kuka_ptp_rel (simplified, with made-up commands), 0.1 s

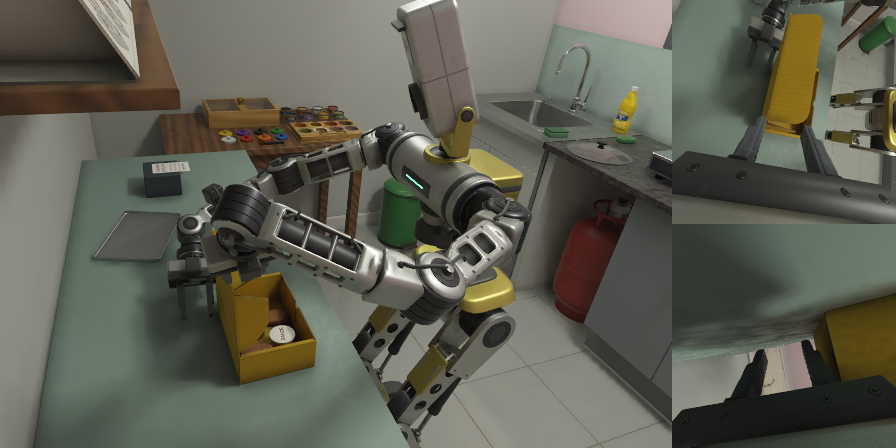R joints 68 19 -80 45 138 -57 93, 597 -18 32, 8 88 -47, -100 9 0, 46. L joints 92 33 -63 58 111 -106 -53, 533 179 263, -13 -54 -83, -99 -1 16, 46. Torso joints 348. Base. Camera 672 839 742, -36 -79 -49, -93 37 7

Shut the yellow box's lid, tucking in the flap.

R: PTP_REL {A1 0.09, A2 0.04, A3 -0.01, A4 0.08, A5 0.00, A6 -0.02, A7 0.12}
L: PTP_REL {A1 1.30, A2 -2.78, A3 -2.52, A4 -0.87, A5 1.84, A6 1.89, A7 1.95}
SET_torso({t1 -1.0})
